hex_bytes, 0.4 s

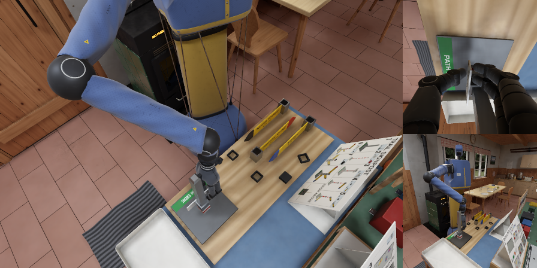R -77 1054 363, -9 97 -22, 67 -10 -73, 12, tips 0 -18 176, 15 16 178, -15 17 178. Base. Camera 1922, -8 85 52, 100 10 0

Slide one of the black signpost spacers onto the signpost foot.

81981B6DE7FB8047E4DFE8007DB80080082B801800824801800800800
